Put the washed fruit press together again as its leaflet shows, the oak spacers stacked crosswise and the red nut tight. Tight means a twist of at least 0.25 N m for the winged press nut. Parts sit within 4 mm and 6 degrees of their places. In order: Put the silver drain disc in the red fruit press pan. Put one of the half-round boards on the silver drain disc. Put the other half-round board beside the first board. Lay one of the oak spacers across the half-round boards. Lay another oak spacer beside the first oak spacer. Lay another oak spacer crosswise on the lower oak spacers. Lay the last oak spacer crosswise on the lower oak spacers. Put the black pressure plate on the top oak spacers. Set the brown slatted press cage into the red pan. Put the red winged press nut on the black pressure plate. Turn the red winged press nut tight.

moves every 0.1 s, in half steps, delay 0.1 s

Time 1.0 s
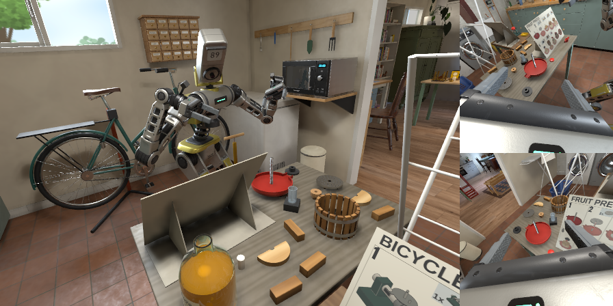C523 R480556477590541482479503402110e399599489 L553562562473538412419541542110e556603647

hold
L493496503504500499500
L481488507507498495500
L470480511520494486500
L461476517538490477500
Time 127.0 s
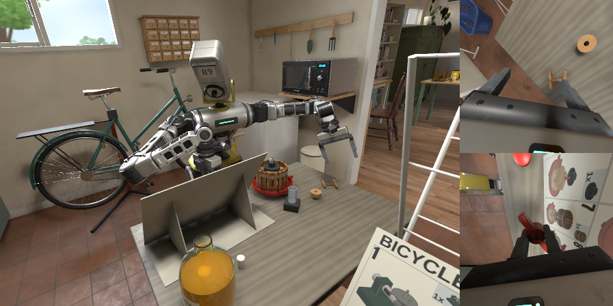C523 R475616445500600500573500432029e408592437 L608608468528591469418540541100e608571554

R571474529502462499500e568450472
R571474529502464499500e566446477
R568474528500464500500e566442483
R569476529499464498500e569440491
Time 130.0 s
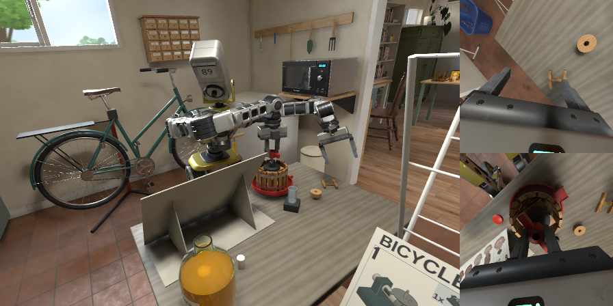C523 R538602476500600501599500517029e474557443 L608608468528591469418540541100e608570555

hold
hold
R501504502499522498500
R501504502499550498500
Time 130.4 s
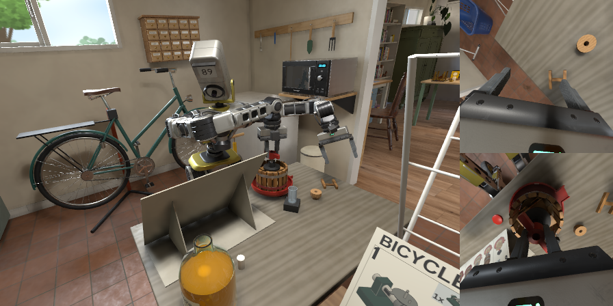C523 R537603476500600501599500516029e474557443 L608608468528591469418540541100e608570555

R503504501499580498500
R503504501500602500500
R503504501499612498500
R502504499499614498500
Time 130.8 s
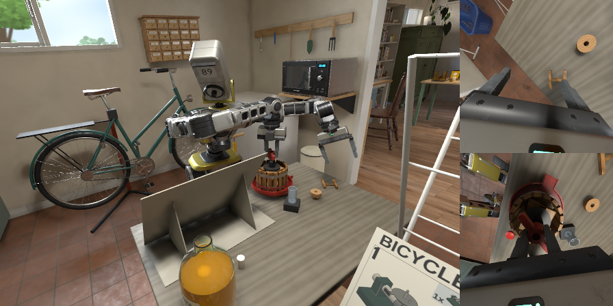C523 R537603476501600501590500455029e473555443 L608608468528591469418540541100e608570555

R502504499500614500500
R502504499498616501500
R502504499498616501500
R502504499498616501500e497474508
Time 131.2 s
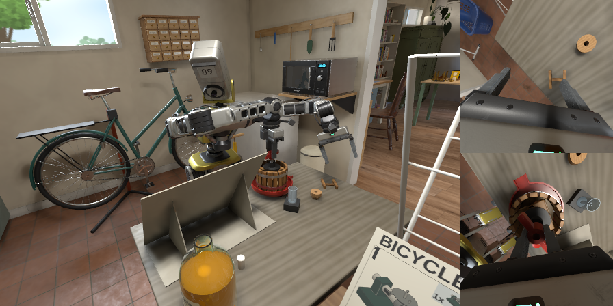C523 R537603476501600500527500404029e473552443 L608608468528591469418540541100e608570555

R502504499498616501500
R502504499498616501500
R502504499498616501500
R501504497498616501500
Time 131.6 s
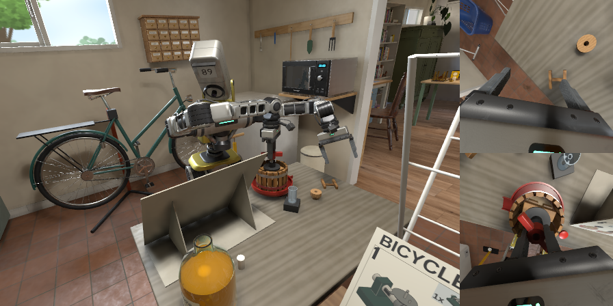C523 R537603477501600499447500415029e472547445 L608608468528591469418540541100e608570555

R501504497498614501500
R501504497498612501500
R499504498499602503500
R499504498499588503500
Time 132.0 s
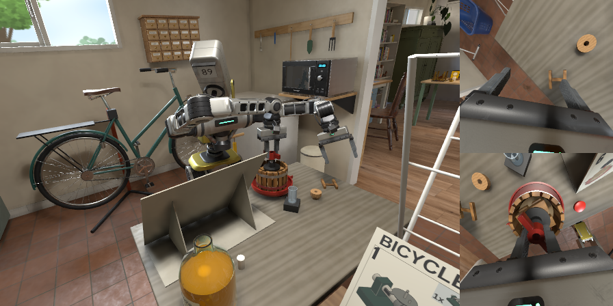C523 R537603477500600499402500481029e472542447 L608608468528591469418540541100e608570555

R499504498499564503500
R499504498501542502500
R499504498501524502500
hold
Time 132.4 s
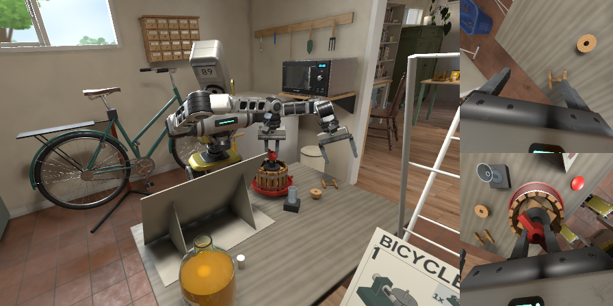C523 R538604477500600499402500522029e472539449 L608608468528591469418540541100e608570555

hold
R500500500500500500500
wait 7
R500498500500500500540
R500500500500500500540
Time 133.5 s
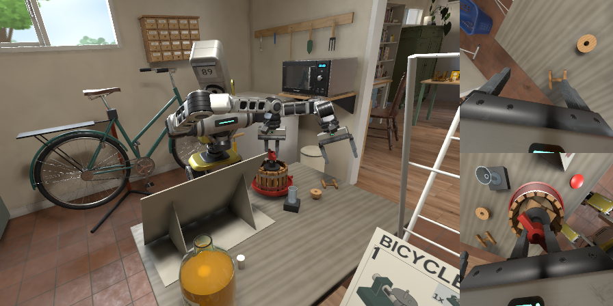C523 R538604477500600499403500524029e472539449 L608608468528591469418540541100e608570555

R500500500500500500540
R500502500500500500520
hold
R500500500
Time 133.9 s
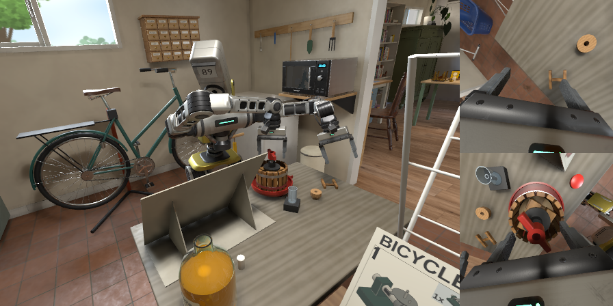C523 R538604477500600499403500524090e472539449 L608608468528591469418540541100e608570555

hold
R505498507501498502500
R515496516501494502500
R530498527500488500500
R545500534500484500500
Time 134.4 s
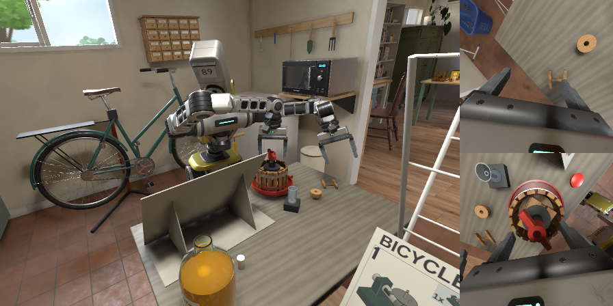C523 R539603478499600500402499522090e473539450 L608608468528591469418540541100e608570555

R561502530500478500500
R572502520500474500500
R570502499500472500500
R559502475501472497500
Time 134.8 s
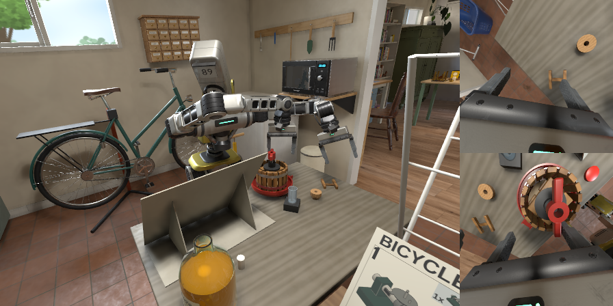C523 R551603484499600499400499507090e484542458 L608608468528591469418540541100e608570555

R536502454501472497500
R508502441499472498500
R477500445499470498500
R448500460500470500500
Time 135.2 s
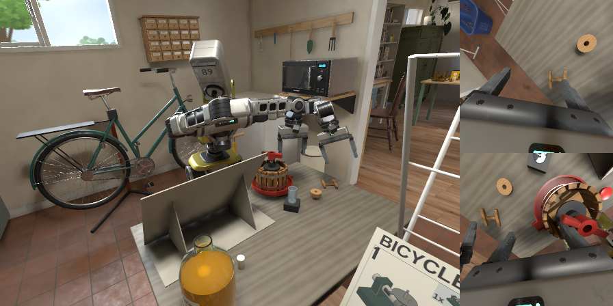C523 R559604476499600500401499486090e489547460 L608608468528591469418540541100e608570555

R431502488500472500500
R425502516498472501500
R434502545500470500500
R454500569501470502500
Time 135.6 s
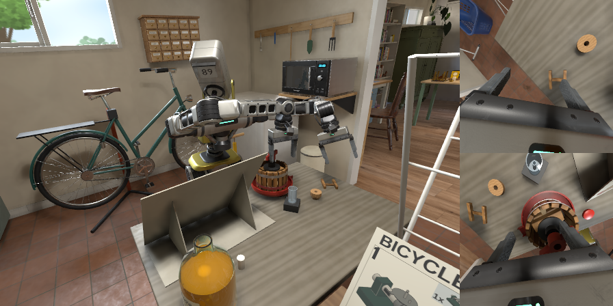C523 R546604473500600499406500465089e477545450 L608608468528591469418539541100e608570555

R481500580501472502500
R510500582501472502500
R536502566501472502500
R555502543500472500500
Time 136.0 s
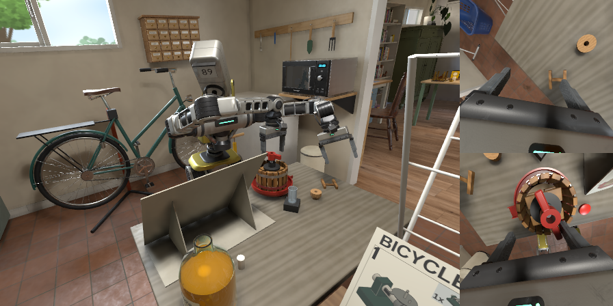C523 R541604488500600499416499446090e479543452 L608608468528591469418539541100e608570555

R561502513500472500500
R557502482500472500500
R537502456500472500500
R511502438499470498500
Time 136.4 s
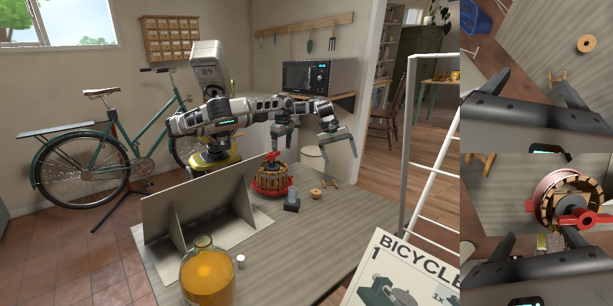C523 R552604492499600499429499429090e488547460 L608608468528591469418540541100e608570555

R478502438499470498500
R450502446500472500500
R430502469500472500500
R419502496500472500500
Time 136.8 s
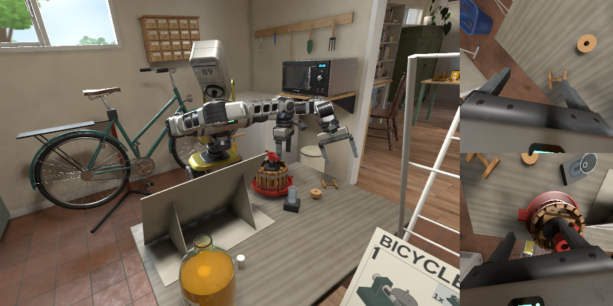C523 R549605480500600499446499416089e483548453 L608608468528591469418540541100e608570555

R423500529500470500500
R437500554501470502500
R463500572501472502500
R492502576501472502500
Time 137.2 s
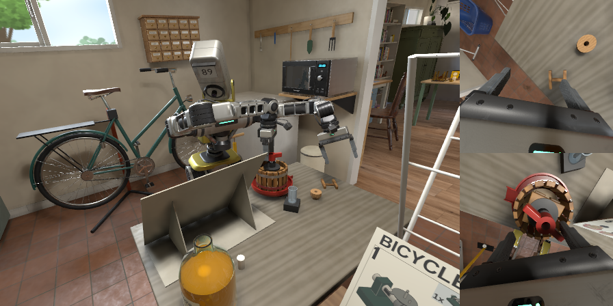C523 R534605484501600499466499406090e473547446 L608608468528591469418539541100e608570555

R522502564501472502500
R545502545500472500500
R555502515500472500500
R556502485500470500500
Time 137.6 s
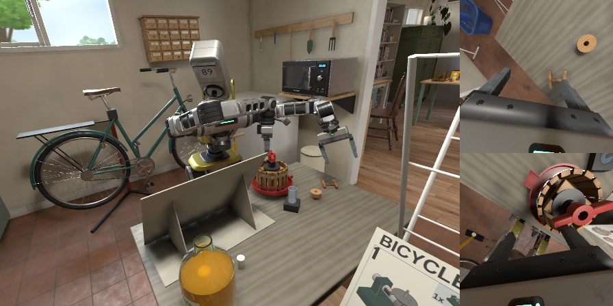C523 R537605497500600499486499401090e481547452 L608608468528591469418540541100e608570555

R542502454502470499500
R518502435502472499500
R487500428499472498500
R459502432499472498500
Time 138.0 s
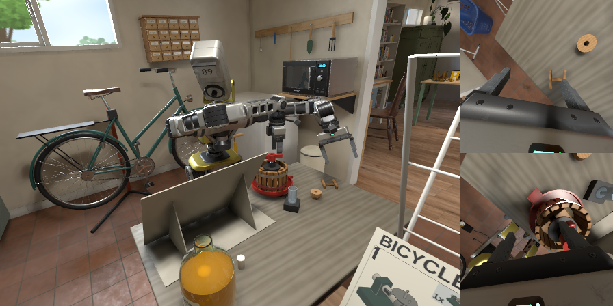C523 R545606490500600500507500400089e483551452 L608608468528591469418540541100e608570555

R435502452500470500500
R419502477500470500500
R420500509500472500500
R428500536500472500500
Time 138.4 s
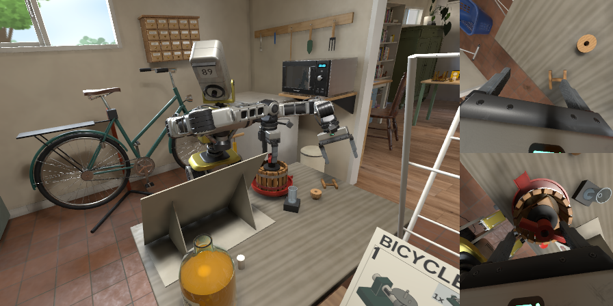C523 R533606480501600500529499404090e471552442 L608608468528591469418539541100e608570555

R453502556499472503500
R483502567499472503500
R515502561501472502500
R539500545502472499500
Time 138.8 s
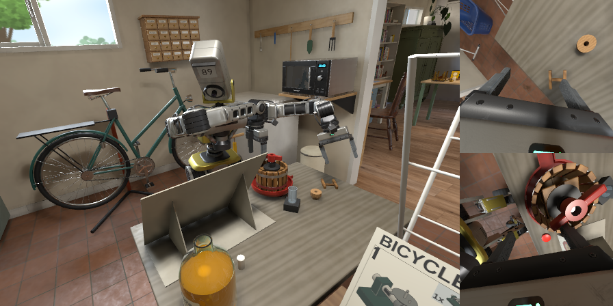C523 R523606490501600499548499412090e469551442 L608608468528591469418539541100e608570555

R553500516502472499500
R561502485500470500500
R551502455500470500500
R532502432500470500500
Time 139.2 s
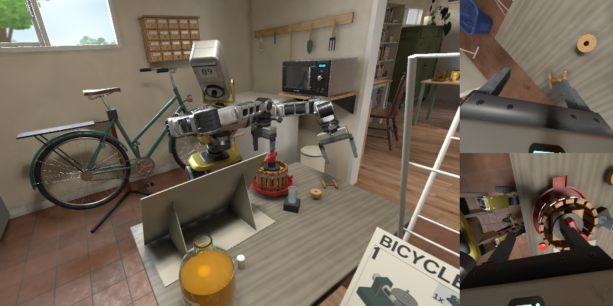C523 R533606494501600500566500425090e478553447 L608608468528591469418540541100e608570555

R502502422500472500500
R475502422499472498500
R448502436499472498500
R429502459500472500500
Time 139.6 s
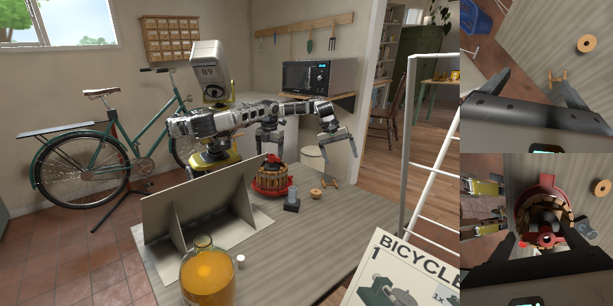C523 R535607479501600500580499441090e472556442 L608608468528591469418540541100e608570555

R424500491498472501500
R430500518500470500500
R450502543501470502500
R477502558501472502500
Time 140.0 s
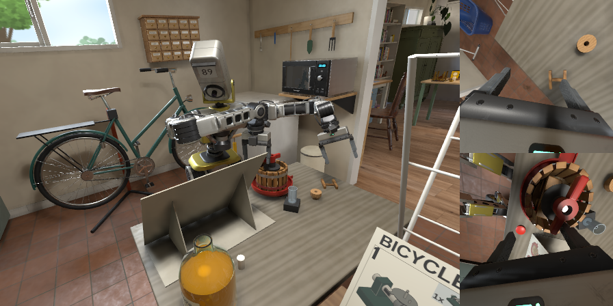C523 R520607475502600500591499459090e459557435 L608608468528591469418539541100e608570555

R509502558501472502500
R537500546500470500500
R559502520500470500500
R570502493500472500500
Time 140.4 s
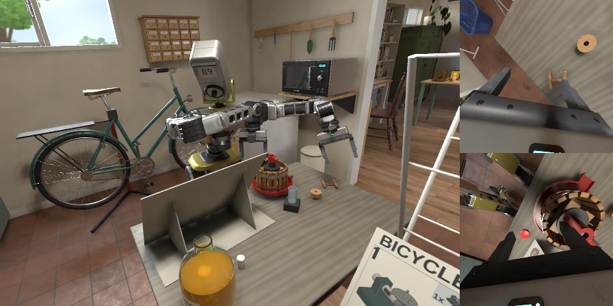C523 R520607486501600500598499479090e466557438 L608608468528591469418540541100e608570555

R561502470500474500500
R547502454500476500500
R529500453500482500500
R514500463499488498475
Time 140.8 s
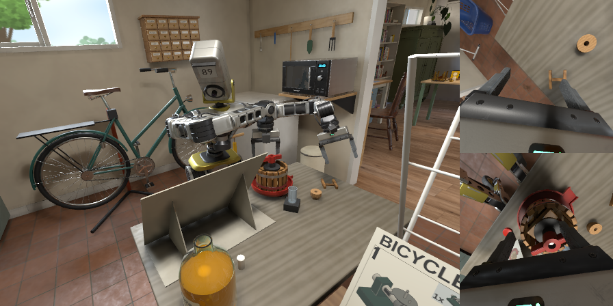C523 R533608482500600500600500499089e473559442 L608608468528591469418540541100e608570555

R513500478499494498500
R520500490
R519500499500500500500
hold
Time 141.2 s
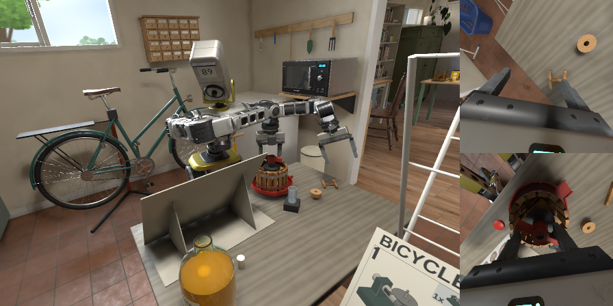C523 R536608476501600500600499505064e473560442 L608608468528591469418540541100e608570555

hold
R500500500500502500500
R500500500500514500500
R500500500500526500500
